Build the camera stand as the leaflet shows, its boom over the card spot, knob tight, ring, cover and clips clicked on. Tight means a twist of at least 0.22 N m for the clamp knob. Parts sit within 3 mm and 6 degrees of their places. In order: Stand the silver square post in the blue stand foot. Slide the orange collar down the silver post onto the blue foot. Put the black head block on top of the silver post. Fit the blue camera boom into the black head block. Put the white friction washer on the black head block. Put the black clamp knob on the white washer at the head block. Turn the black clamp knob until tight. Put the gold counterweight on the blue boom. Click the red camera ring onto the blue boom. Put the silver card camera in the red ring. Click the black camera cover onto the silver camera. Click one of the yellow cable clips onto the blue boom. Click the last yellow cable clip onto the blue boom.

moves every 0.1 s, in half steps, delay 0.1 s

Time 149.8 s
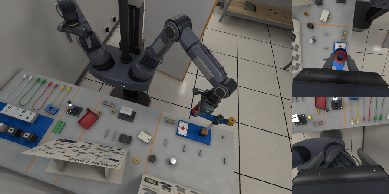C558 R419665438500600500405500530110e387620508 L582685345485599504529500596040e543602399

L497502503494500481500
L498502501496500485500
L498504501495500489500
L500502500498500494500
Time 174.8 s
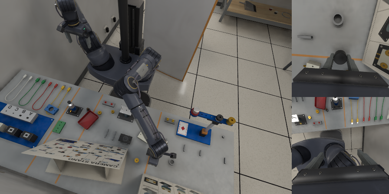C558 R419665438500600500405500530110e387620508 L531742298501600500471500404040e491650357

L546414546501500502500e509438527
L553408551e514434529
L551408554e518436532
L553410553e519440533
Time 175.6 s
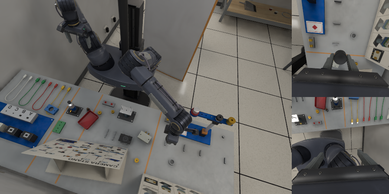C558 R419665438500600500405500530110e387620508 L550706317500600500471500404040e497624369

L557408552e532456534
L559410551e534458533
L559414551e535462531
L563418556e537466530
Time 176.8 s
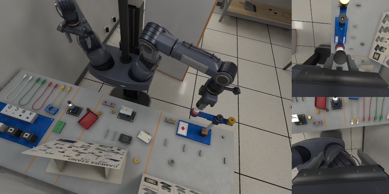C558 R419665438500600500405500530110e387620508 L581667345498600500471500404040e517606386

hold
hold
hold
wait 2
L499514503498500490500
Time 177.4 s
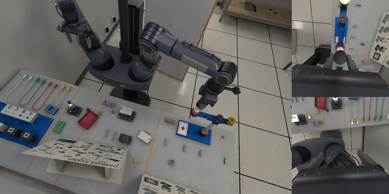C558 R419665438500600500405500530110e387620508 L581667345498600500471500404040e517606386

L495530504495500483500e454506500
L493536503493500479500
L493534503495500478500
L497530503496500485500
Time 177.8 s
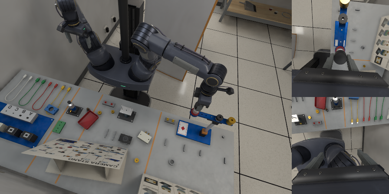C558 R419665438500600500405500530110e387620508 L580674345512599497471500404040e507607387

L499524503497500493500
L503518503
L504512500
L504506500502500504500
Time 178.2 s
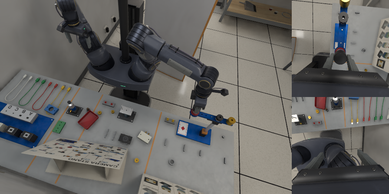C558 R419665438500600500405500530110e387620508 L580678346515599495471500404040e504608387

L503502501504500509500
L503502501504500515500
L503504501503500518500
L503506501504500515500
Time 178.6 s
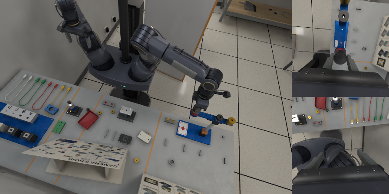C558 R419665438500600500405500530110e387620508 L581679345507600498471500404040e509608385

L501506502503500512500
hold
hold
hold
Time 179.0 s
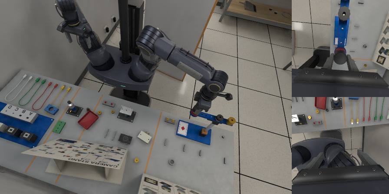C558 R419665438500600500405500530110e387620508 L581680345500600500471500404040e514608384

L501508502
L501516502
L499518503
L499514503499500498500
L499510503500500496500
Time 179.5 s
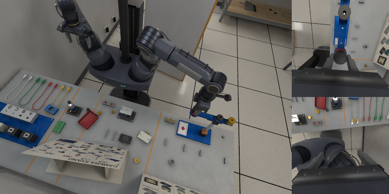C558 R419665438500600500405500530110e387620508 L581683345500600500471500404040e514608383

L497510503499502494500
L497510503498502494500
L499510503
L501508502499500498500
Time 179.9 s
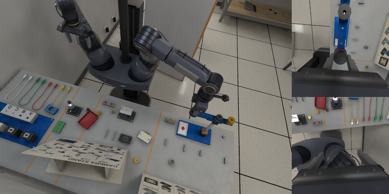C558 R419665438500600500405500530110e387620508 L580684346504600499470500405040e512608384

hold
L503502501
L504498500502500504500
L504494500502500506500
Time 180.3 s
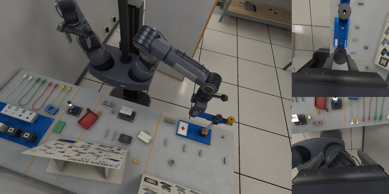C558 R419665438500600500405500530110e387620508 L580684346505600499470500405040e512608384

L504490500502500506500
L503492503
hold
L501498502
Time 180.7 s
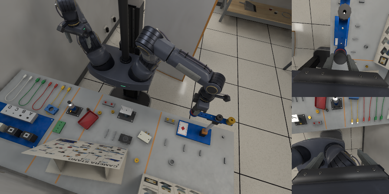C558 R419665438500600500405500530110e387620508 L581683346501600500470500405040e514608384

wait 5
L501498502500500500515
hold
hold
hold
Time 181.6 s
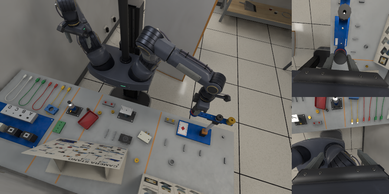C558 R419665438500600500405500530110e387620508 L581683346501600500470500405049e514608384

hold
hold
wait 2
L498484501
L498466501500500500497e494496507
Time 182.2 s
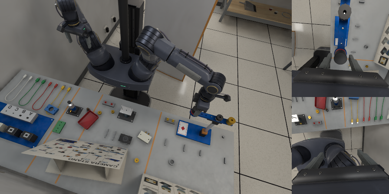C558 R419665438500600500405500530110e387620508 L581682346501600500470501405055e514608384

L491458504e488492512
L479460511e479490518
L453468522e459488531
L431482532500500500497e437490542
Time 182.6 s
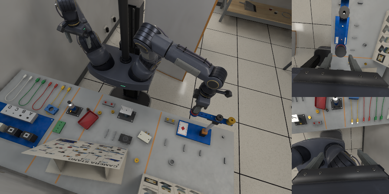C558 R419665438500600500405500530110e387619508 L578675347501600500470500405052e512606386

L423514538e430496539
L427546538501502502497e435504530
L446574532e455508513
L463592527501500502497
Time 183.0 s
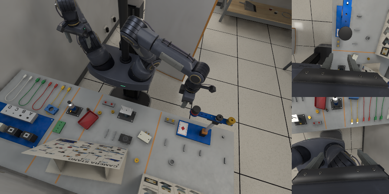C558 R419665438500600500405500530110e387620508 L561682355501600500469500405046e496606394

L480600519
L489604515500500500497
L498604512500502500500
L506602508500502500497e533516455
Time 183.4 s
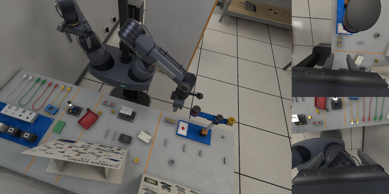C558 R419665438500600500405500530110e387620508 L558704358501600500469501405040e498608390

L512602503e544522444
L517600499498500501497e550528439
L520588496
L522572495498502501497
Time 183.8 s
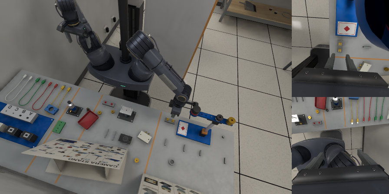C558 R419665438500600500405500530110e387620508 L561723358500600500469500405034e505612380

L519550494
L515534496500500500497
L508514499
L502504499
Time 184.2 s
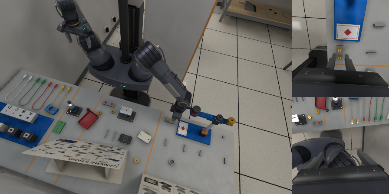C558 R419665438500600500405500530110e387620508 L565733357500600500468500405028e513617372

L500498500
hold
hold
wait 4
L501514502
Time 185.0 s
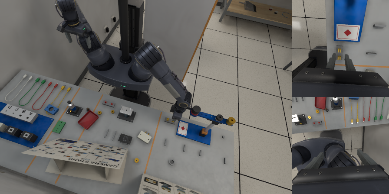C558 R419665438500600500405500530110e387620508 L565733357500600500468500405028e514617372

L502528504
L504540505500498500500
L504544505
L502542504
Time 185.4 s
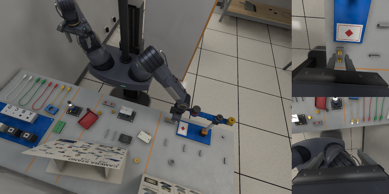C558 R419665438500600500405500530110e387620508 L565740357500600500469500405028e516620369

L501532502499498498500
L501522502e507516486
L501516502e504514489
L501510502e504508494
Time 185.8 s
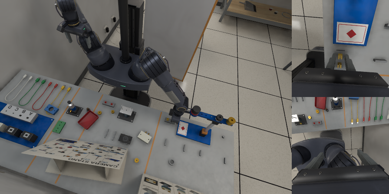C558 R419665438500600500405500530110e387620508 L565746358501600500470500405028e519624365

Le504502498
hold
hold
L500498500500500500472
hold
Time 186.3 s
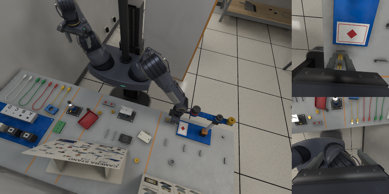C558 R419665438500600500405500530110e387620508 L565747357501600500470500405028e520625364

hold
hold
hold
hold
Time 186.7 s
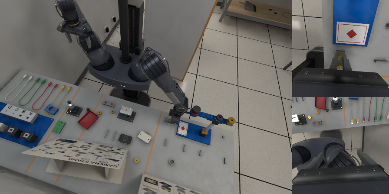C558 R419665438500600500405500530110e387620508 L565747357501600500470500405013e520625364

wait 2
L499480503498500501507
L497458503
L491436508
L484422513e452456546
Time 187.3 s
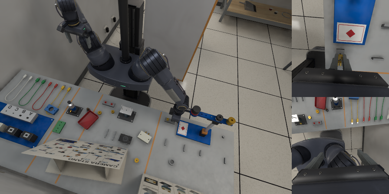C558 R419665438500600500405500530110e387619508 L565739358500600499470499405013e517619369

L478406516e441452560
L477394518503500501507e437452572
L484386513e441456575
L491386510500500500500e447468569
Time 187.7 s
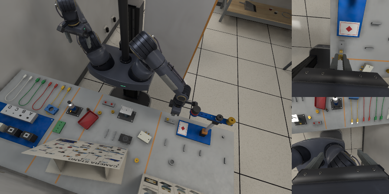C558 R419665438500600500405500530110e387620508 L560718361500600500470500405014e505609384

L501382502e454476559
L509382496
L519386490
L530388483
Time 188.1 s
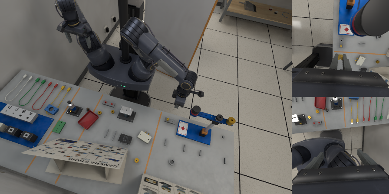C558 R419665438500600500405500530110e387620508 L561697360500600499470499405014e499606393

L544396475
L558402467
L574424455
L585446449e579504460
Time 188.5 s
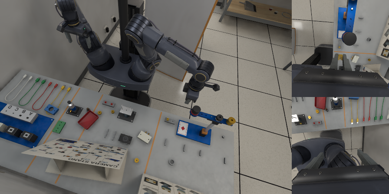C558 R419665438500600500405500530110e387620508 L571676355500600499470499405014e503604395

L587478450e580514453
L577504456497500499500e570520455
L558516467
L536516478
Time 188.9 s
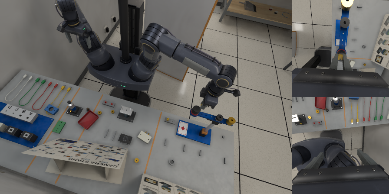C558 R419665438500600500405500530110e387620508 L588673344500600499470499405014e521607384

L517512488
L506504498
hold
hold
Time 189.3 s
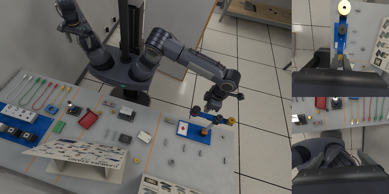C558 R419665438500600500405500530110e387620508 L590675343500600499470499405014e523608382

hold
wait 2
L500516500
L498534501502500499500
L498540501
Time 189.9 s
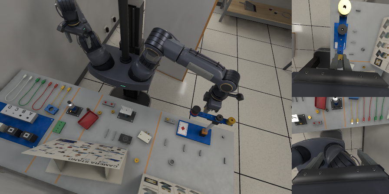C558 R419665438500600500405500530110e387619508 L590679343500600499470499405014e523609381

L501534502
L501524502
L499518503
L499516503
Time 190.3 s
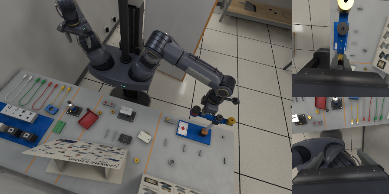C558 R419665438500600500405500530110e387619508 L590684343501600500470500405014e523610380

L501514502501500497500
L500512500
L498510501498500496500
L499508503
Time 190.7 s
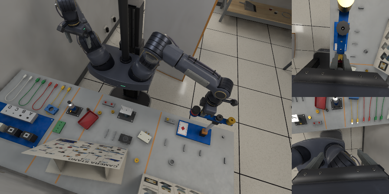C558 R419665438500600500405500530110e387620508 L590687342502600500470501405014e522610379

L499506503
L501504502499498498500
L501502502500498500500
L501498502501500502500
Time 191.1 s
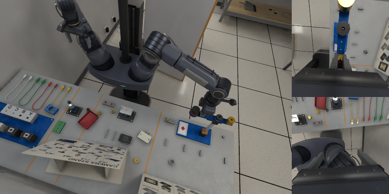C558 R419665438500600500405500530110e387619508 L590688343504600499470500404014e521610379

L503494501502500506500
L503494501
hold
hold
